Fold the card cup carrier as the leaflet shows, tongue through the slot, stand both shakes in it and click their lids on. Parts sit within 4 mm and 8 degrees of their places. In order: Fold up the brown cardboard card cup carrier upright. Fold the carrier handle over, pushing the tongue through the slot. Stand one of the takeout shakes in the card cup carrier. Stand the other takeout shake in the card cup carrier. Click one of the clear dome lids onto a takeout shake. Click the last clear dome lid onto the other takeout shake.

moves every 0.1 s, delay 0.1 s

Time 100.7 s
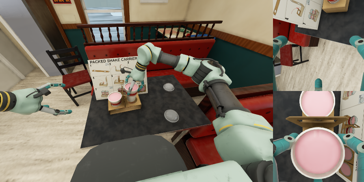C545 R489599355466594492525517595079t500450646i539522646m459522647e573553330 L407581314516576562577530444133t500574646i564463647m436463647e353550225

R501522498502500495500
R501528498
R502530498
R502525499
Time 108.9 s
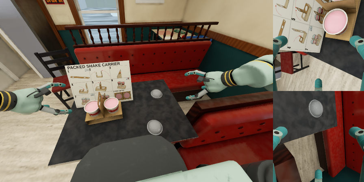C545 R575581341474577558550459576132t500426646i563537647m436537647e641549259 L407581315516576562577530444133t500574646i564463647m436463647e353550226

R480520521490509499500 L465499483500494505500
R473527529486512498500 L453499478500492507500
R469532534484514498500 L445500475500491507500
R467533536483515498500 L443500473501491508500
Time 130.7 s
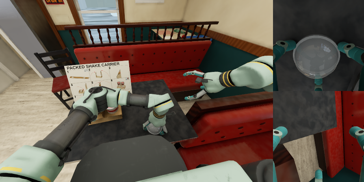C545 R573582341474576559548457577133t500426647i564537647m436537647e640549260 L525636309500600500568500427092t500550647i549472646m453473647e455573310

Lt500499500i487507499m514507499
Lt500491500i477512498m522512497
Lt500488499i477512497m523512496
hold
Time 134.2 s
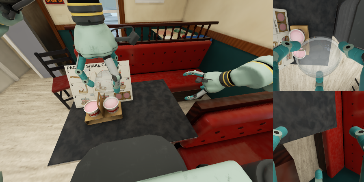C545 R573581341474576559548457577133t500426647i564537647m436537647e640549260 L471543306500600500568499427083t500552646i543478646m459479646e407509294

L432503513
L434510515t500489499i484511497m515509497
L440523517
L449536518
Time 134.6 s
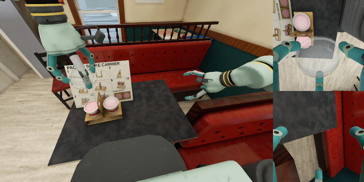C545 R574581341474576559548457577133t500426647i564537647m436537647e640549260 L449544311500600500568499427082t500552646i544478646m459479646e390511284

L463549518
L476558517
L485563516
L490565516e490546509
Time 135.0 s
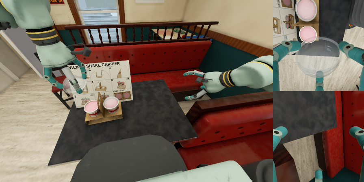C545 R574581341474576559548457577133t500426647i564537647m436537647e640549260 L436558317500600499568499427082t500552646i544479646m459479646e380520280

L492566516e492548509
L492567516
L492567515
L492565515i484510497m514509497
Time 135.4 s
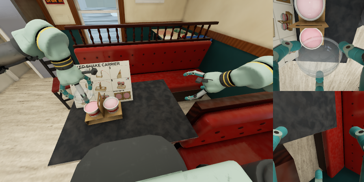C545 R574582341474576559548458577133t500426647i564537647m436537647e640549259 L433580323500600499568500427082t500552646i544479646m459479646e377535282

L493555513
L495543510
L497526505
L498512502
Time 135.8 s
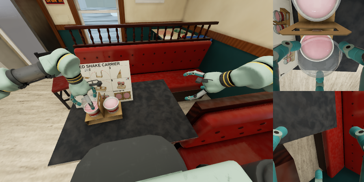C545 R574582341474576559548458577133t500426647i564537647m436537647e640549259 L431600327500600499568499427082t500552646i544479646m459480646e376547283

hold
hold
hold
L499501499
L498504499
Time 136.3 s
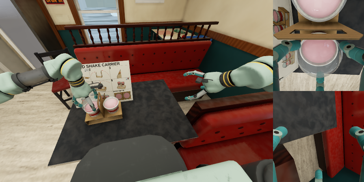C545 R574582341474576559548457577133t500426647i564537647m436537647e640549259 L430603328500600500568500427085t500554646i545479646m457480646e376549283

L498506499
L498508499
L499508499
L499508499
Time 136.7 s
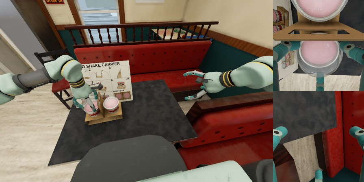C545 R574582341474576559548457577133t500426647i564537647m436537647e640549259 L430605328500600500568500427086t500554646i546479646m456480646e376550283

L499506499
L499505499
L499505499
Lm519509498
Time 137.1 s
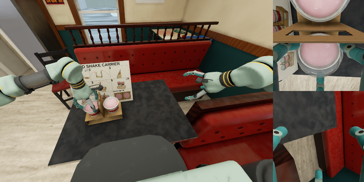C545 R574582341474576559548457576133t500426647i564537647m436537647e640549260 L430607329500600500568500427088t500554646i547478646m455479646e376551283

hold
hold
Lt500490500i486508498m516507498
Lt500497500i495503500m505502500
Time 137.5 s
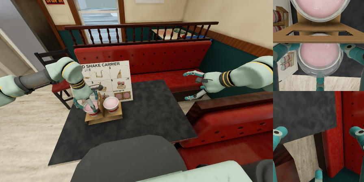C545 R574582341474576559548457577133t500426647i564537647m436537647e640549260 L430607329501600500568500427089t500555646i546478646m454479646e376551283

Lt500501500i501500500m499500500
Lt500502500i502499500m498499500
Lt500503500i503499500m497499500
Lt500504500i503498500m497498500
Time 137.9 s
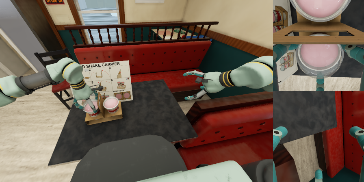C545 R574582341474576559548458577133t500426647i564537647m436537647e640549260 L430608329500600500568500427093t500557646i548478646m452478647e376552283

Lt500506500i505494501m494493500
Lt500503500i504494501m496493500
Lt500500501i502495500
Lt500498500i500497500m500497500
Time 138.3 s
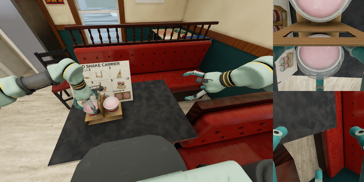C545 R574582341474576559548457577133t500426647i564537647m436537647e640549259 L430608328500600500568500427105t500562646i553473647m447473647e376552283

hold
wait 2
L501499498t500497500i497502500m503502500
L503499497t500489500i486508500m513507500
Lt500497500i497501500m503501500
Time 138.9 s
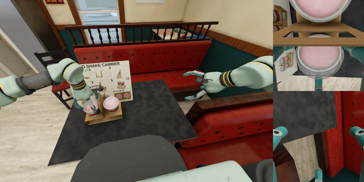C545 R574582341474576559548457577133t500426647i564537647m436537647e640549259 L430608328500600500568500427103t500559646i551471647m449470647e376552283

L502499498t500488500i484509499m516509499
Lt500503500i503498500m497498500
Li504498500
Lt500504500i505497500m496498500
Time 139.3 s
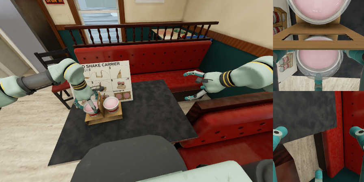C545 R574582341474576559548458577133t500426647i564537647m436537647e640549259 L431608328500600500569500427093t500555647i547473647m453473647e376552284

Lt500502500i503498500
Lt500501500i500499500m499500500
Lt500499500i499500500m501500500
L499494499m501500500
L499486499
L499482499
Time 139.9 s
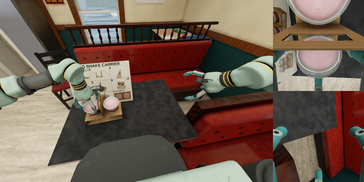C545 R574582341474576559548458577133t500426647i564537647m436537647e640549259 L431608328500600500568500427099t500557647i550471647m451471647e376552284

hold
L500493498
hold
hold
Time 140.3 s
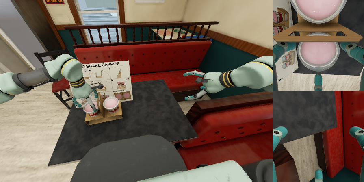C545 R574582341474576559548457577133t500426647i564537647m436537647e640549259 L431604328500600500568500427098t500557647i549471647m451471647e376549284

hold
L499490500t500493500i493504500m507504500
L499483500t500489500i490506500m510506500
L499483500i490506500m510506500
Lt500492500i490506500m510506500
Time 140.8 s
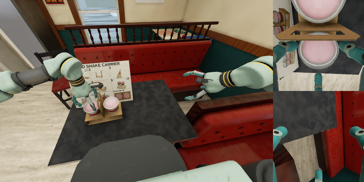C545 R574582341474576559548458577133t500426647i564537647m436537647e640549259 L431601328500600500569500427087t500551647i545474647m456474647e377548284

Lt500489500i490506500m510506500
L500498499t500489500i490506500m510506500
Lt500495499i494504499m506504499
Lt500482495i477513492m523513492
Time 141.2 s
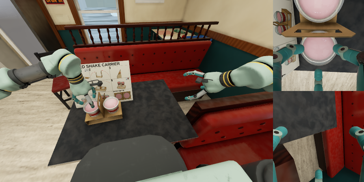C545 R574582341474576559548457577133t500426647i564537647m436537647e640549259 L431599328500600500568500427065t500541647i535480647m465480647e377546284

L499499499t500495499i494504498m506504498
Lt500482495i480512492m520512492
L499499499t500507503i510495504m490494504
hold
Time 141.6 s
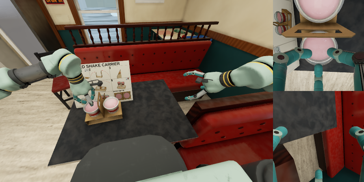C545 R574582341474576559548458577133t500426647i564537647m436537647e640549259 L431599328500600500568500427032t500527644i519489643m481489643e377546284

hold
Lt500504501
Li502498500
hold
